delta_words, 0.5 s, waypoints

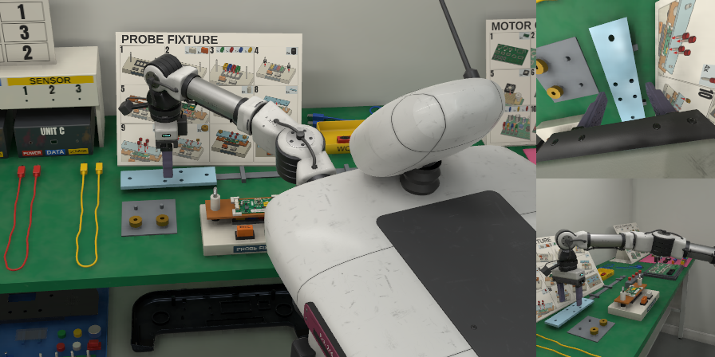R -186 1147 1600, 0 100 0, -12 0 99, 68. Camera 1205, 2 60 80, 100 -3 0

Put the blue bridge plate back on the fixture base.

R right 1 down 37 near 2 tipaway 0
